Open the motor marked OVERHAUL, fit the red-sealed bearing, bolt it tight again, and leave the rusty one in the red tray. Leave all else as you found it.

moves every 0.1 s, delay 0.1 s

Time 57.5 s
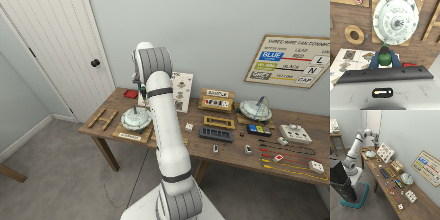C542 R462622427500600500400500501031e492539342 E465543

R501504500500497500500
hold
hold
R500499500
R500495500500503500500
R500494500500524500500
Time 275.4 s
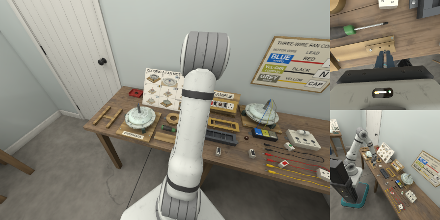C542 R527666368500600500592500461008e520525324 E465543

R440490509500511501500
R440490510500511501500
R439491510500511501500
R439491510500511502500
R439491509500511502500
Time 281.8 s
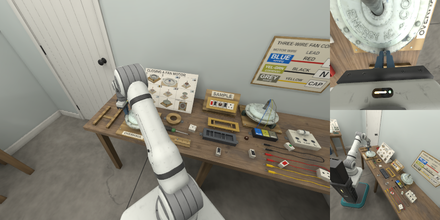C542 R429660416500600500477500403008e471554348 E465543

hold
hold
R500502501
R501501502
R502501501
R502501499
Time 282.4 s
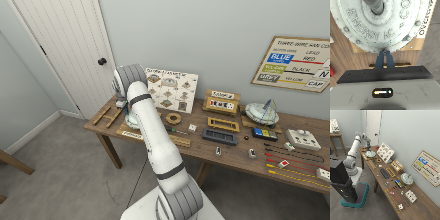C542 R429660417500600500477500403008e471554349 E465543

R500500500
R499501501
hold
R500501500
R500501500
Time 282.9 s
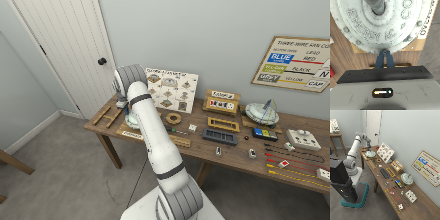C542 R429661417500600500477500403008e471554349 E465543

R500502500
hold
R500501499
R500502500
R500501499500500500500
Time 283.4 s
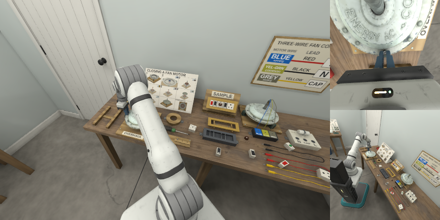C542 R429662417500600500477500403008e471555349 E465543

R500501500499500500500
R500502500
hold
R500503500
hold
R500502500
hold
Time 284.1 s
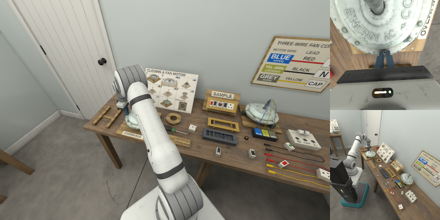C542 R429662417500600499477499403008e471555349 E465543

R500501500
R500500500
hold
hold
hold
hold
R500500500500500500510
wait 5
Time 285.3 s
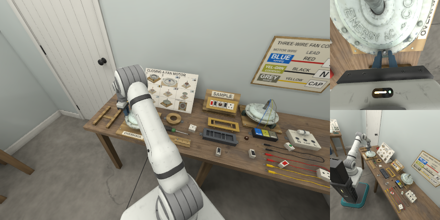C542 R429662417500600499477499403018e471555349 E465543

R499486496501492500500
R498475489501482500500
R496477470501473500500
R494488453500467500500
R499496444500464500500
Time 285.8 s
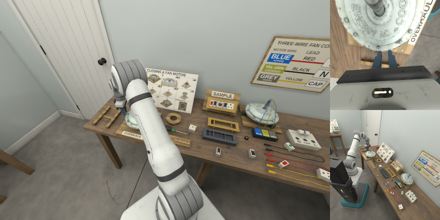C542 R428655408500600500507500400018e472549344 E465543

R511499444500465500500
R529500452500469500500
R542500462500474499500
R551501470499478499500
R555502475499480500500
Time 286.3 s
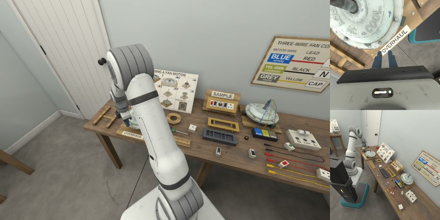C542 R441654384500600501560501420018e479533328 E465543

R556504480500482500500
R557507484500484499500
R558510489500486499500
R559512492499487499500
R559513493500487499500
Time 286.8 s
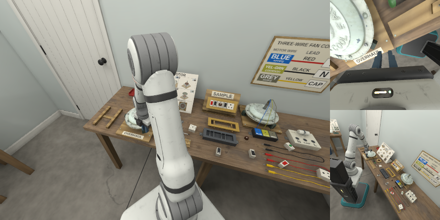C542 R471658376499600500581501441018e493526322 E465543

R558513493500488499500
R558512493500488499500
R559512494500488499500
R557512494500488499500
R553512495500489499500
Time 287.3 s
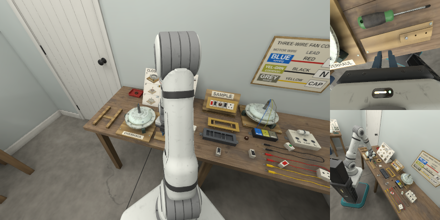C542 R502665373499600500592501461018e507525325 E465543

R542509496500491499500
R529506498500494499500
R514503499
R505501500
hold
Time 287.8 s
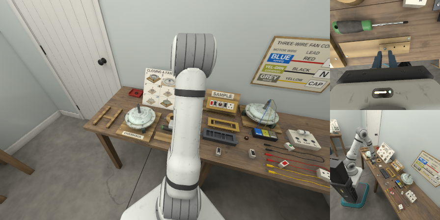C542 R518668371499600500596501473018e516527328 E465543

hold
R500507500
R500514500
R500515500
R500512500
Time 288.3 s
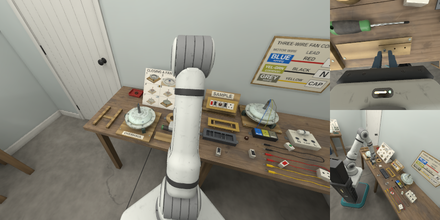C542 R518672371500600500596500472018e516528331 E465543

hold
R500502500
hold
R500500500500499500482
hold
hold
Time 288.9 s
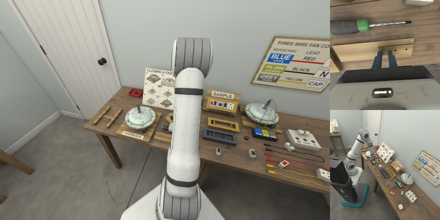C542 R518674371500600500596500473018e517530334 E465543

hold
hold
hold
R500499500
R500497500
R500496500
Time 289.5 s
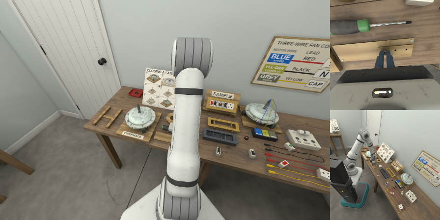C542 R518674371500600500596500473008e517530334 E465543

hold
hold
hold
R498487503500488499500
R495475508500474499500
R485474520500461500500
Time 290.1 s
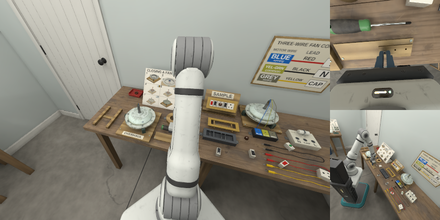C542 R518672371500600500598500479008e516529331 E465543

R475480533500453500500
R468485542500449500500
R466486544500448500500
R466486544500448500500
R466486545500448500500
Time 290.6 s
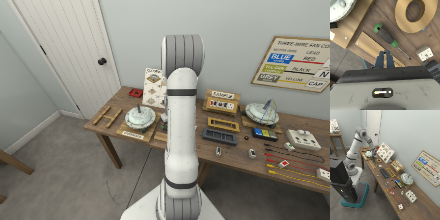C542 R505661388501600500581500559008e509528331 E465543

R466487544500448500500
R465489545501447501500
R464492546501447501500
R463495547501448500500
R462497547501450500500
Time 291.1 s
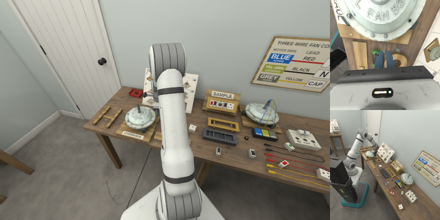C542 R488655409500600500507500600008e501536341 E465543

R464500544500452500500
R475506531500462500500
R487511517501474501500
R496507506501487501500
R499502502
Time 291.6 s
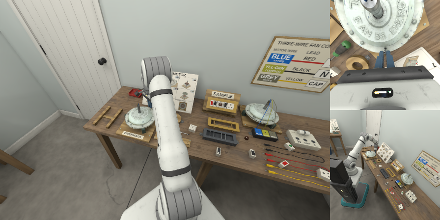C542 R470656430500600499429500571008e493549353 E465543

hold
R500500500500500500500
R501500499
R501502500
R501504500
R501506500
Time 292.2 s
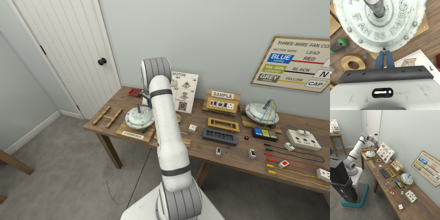C542 R470657430500600500427500568008e492550354 E465543

R501506500
R500505500
R500505500
R500506500501499500500
R500506500
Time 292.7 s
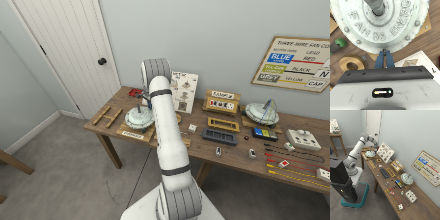C542 R470660430500600500427500568008e492551355 E465543

R500506499500500500500
R500505499
R500500500500500500500
hold
hold
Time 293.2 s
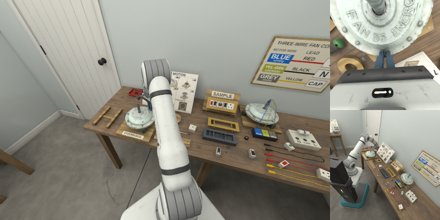C542 R470662430500600500426500568008e492552355 E465543

hold
hold
hold
R500500500500500500510
hold
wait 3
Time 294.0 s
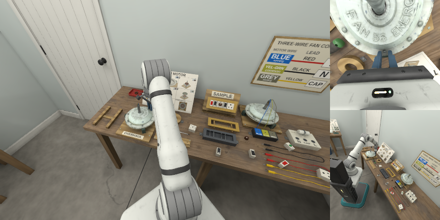C542 R470662430500600500426500568018e492552355 E465543

hold
R500486500
R502472499500502500506
R512467491500511500500
R524474481500521500513
R533491471500530500500
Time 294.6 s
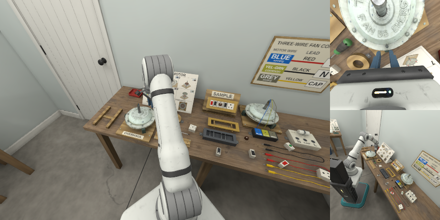C542 R474652428500600501434500575028e494547351 E465543

R538506463499536500508
R538514458499538500500
R536513456500538500507
R533511455500535500500
R529510457499532500503
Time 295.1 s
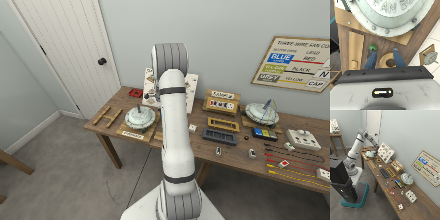C542 R493655408500600501494499600047e503535340 E465543

R521508466499525500500
R513506476499517500500
R507503488500509499500
hold
hold
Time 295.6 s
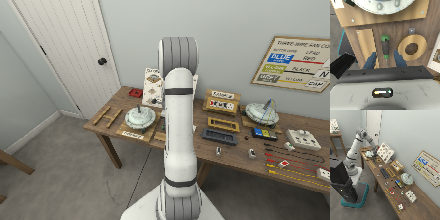C542 R502659395500600501528499596050e508530333 E465543

hold
R499512502499500501495
R497524503499501501493
R497534503499502500500
R498536503500502500500
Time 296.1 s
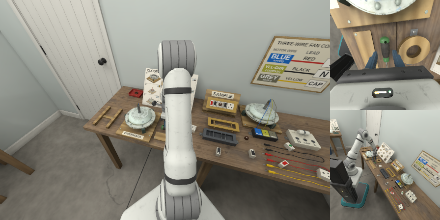C542 R501664396500600500528500596043e507533337 E465543

R499531501
R500523501
R500511499
R500503500
hold
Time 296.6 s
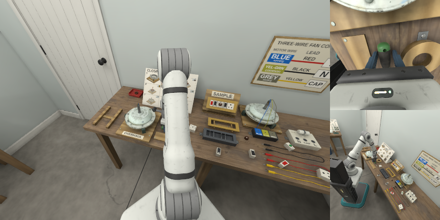C542 R500678396500600499530501595043e506540347 E465543

R500500500500500500460
R500500500500500500460
R500500499500500500460
R500500500500500500460
hold
hold
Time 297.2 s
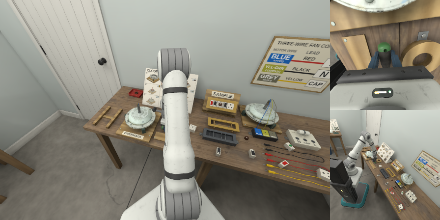C542 R500678396500600499530501595033e506540347 E465543

hold
hold
R502485501
R505469502500501500500
R509456504500510500500
R512454507500521500500
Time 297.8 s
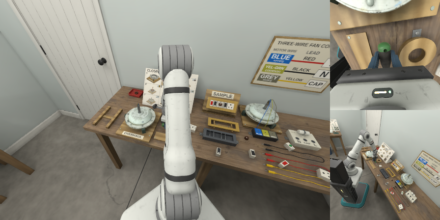C542 R502669397500600500532500595032e507537343 E465543

R514465510500532500500
R514480509499539500500
R513488510499542500500
R513489509500543500500
R513488508500543500500
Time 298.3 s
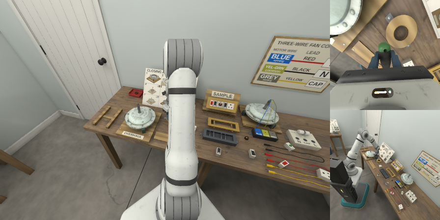C542 R508656401499600499578501562032e511531336 E465543

R514488507500543500500
R514488508500544500500
R514488507500544500500
R514488507500543500500
R514488507500543500500
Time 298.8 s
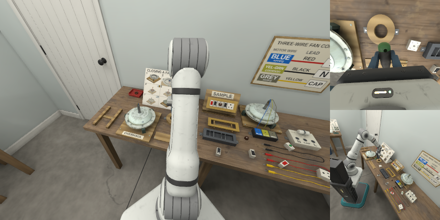C542 R516649406500600500598501479032e514531334 E465543

R514488507500543500500
R515487506500543500500
R515487505500543501500
R514487505500544501500
R515487505500544500500
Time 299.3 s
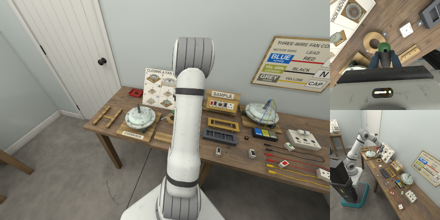C542 R524642410500600501553501415032e517530333 E465543

R515487505500543500500
R514487504500542500500
R514488503500540500500
R511490502500531500500
R507493501500521501500
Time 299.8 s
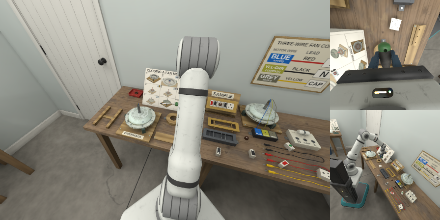C542 R531636412501600501480501402032e520530332 E465543

R504496501500511500500
R501499501500504500500
hold
hold
R503501498498500495508
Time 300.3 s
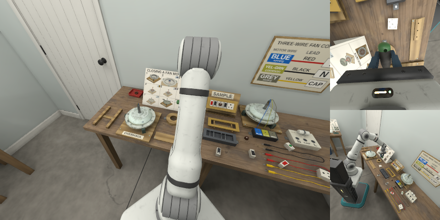C542 R532635412500600500466501406032e521529332 E465543

R505502497496500489500
R507504496493500483500
R509504496491500479500
R510504496490500476500
R510503496490500476500
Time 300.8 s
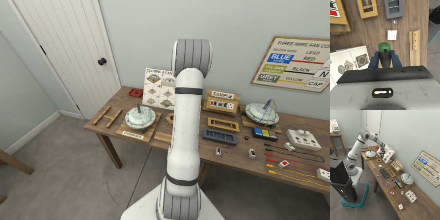C542 R536636411527596490466500406033e517532336 E465543

R510503495491500476500
R509503496491500476500
R504510498492500480500
R498518501494500485500
R494522502497500492500
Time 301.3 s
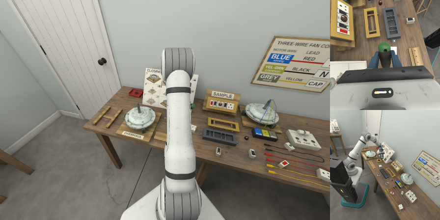C542 R540640409563575477466500406033e509540346 E465543

R491520503
R490510503501500503500
R489500504502500506500
R489493504504500508500
R488492504504500510500
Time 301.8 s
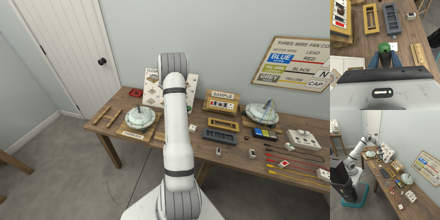C542 R535646411563575477466500406033e506545352 E465543

R487491505504500512500
R486491506505500513500
R484491506505500513500
R483491506505500513508
R482492507506500514500
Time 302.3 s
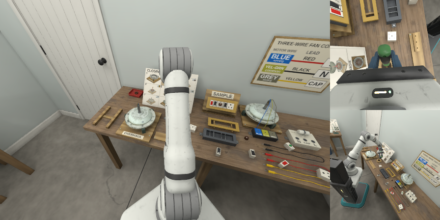C542 R527641414545588484466500406032e508539346 E465543

R482493508506500514500
R482493507505500514500
R481494507505500514500
R482496507506500514500
R483496507505500513500
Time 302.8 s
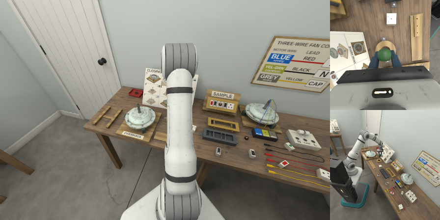C542 R517638417521597492466500406032e509535341 E465543

R484497507505500512500
R486498506504500511500
R488499504504500509500
R490499504503500507500
R494499502502500504500
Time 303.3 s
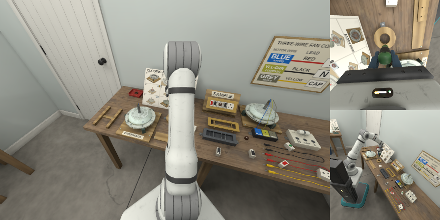C542 R510637420502600499466500406032e511534339 E465543

R498499501501500502500
hold
hold
R500500500500500500490
R500497500
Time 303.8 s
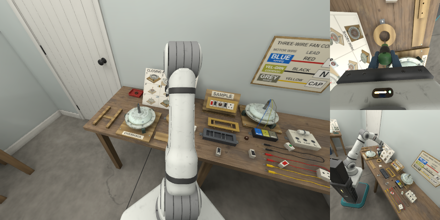C542 R509637420500600500466500406032e511533339 E465543

R501485500
R502471499
R503467498
R503473499
R501485500
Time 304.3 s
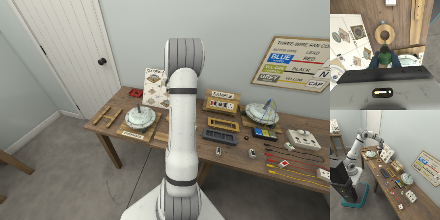C542 R510626420500600501466500406031e512531335 E465543

R500494500
hold
hold
R497497501500486500500
R493494502500470500500
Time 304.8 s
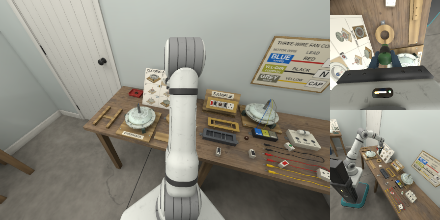C542 R510624420500600500468500405031e512530334 E465543

R488491502500456500500
R486490503500447500500
R485489503500443500500
R486489504500442500500
R486489503501442500500
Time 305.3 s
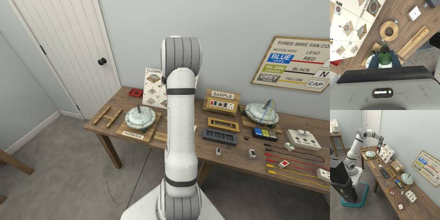C542 R503619421500600500553500415031e510530334 E465543

R485488504501442500500
R485489503500442499500
R485490503500442499500
R485493503500442500500
R485495503500441500500
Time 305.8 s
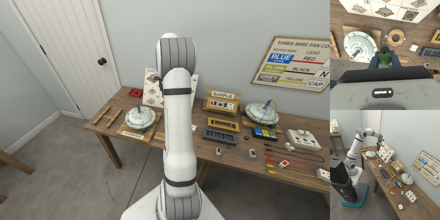C542 R495613423500600500600500506031e507530334 E465543

R484498503501441500500
R482500503501442500500
R483501502501442500500
R483501502500442499500
R483501502500442499500
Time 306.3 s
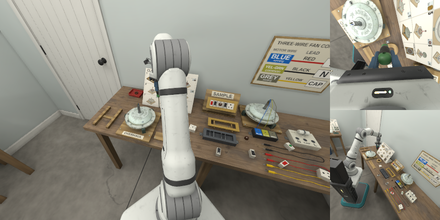C542 R486613424500600500542500591031e503532335 E465543

R483501502500441500500
R484501503500441500500
R484501503501442500500
R484501503501442500500
R484500503500442500500
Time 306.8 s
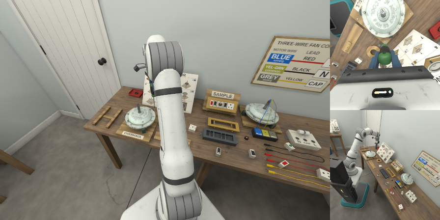C542 R478614425500600500450500586031e499534337 E465543

R485500503500443500500
R486501503500446500500
R489500502501457500500
R493500501500470500500
R496500500500485500500
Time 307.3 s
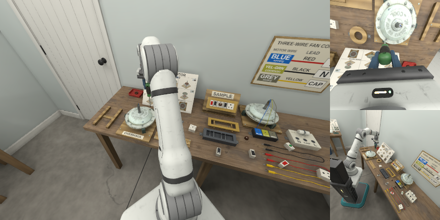C542 R470614427500600500400500502031e496536339 E465543

R498500500500495500500
hold
hold
hold
R500502501
R500504501
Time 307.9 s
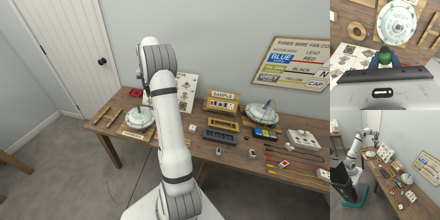C542 R469614427500600500400500493031e495536340 E465543

R500505501
R500505500
R500505501
R500506501
R500506501
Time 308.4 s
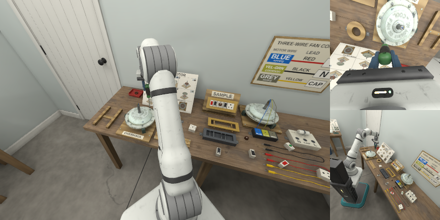C542 R469617428500600500400500493031e495537341 E465543

R500505500
R500504500
R500505501
R500505501
R500505500
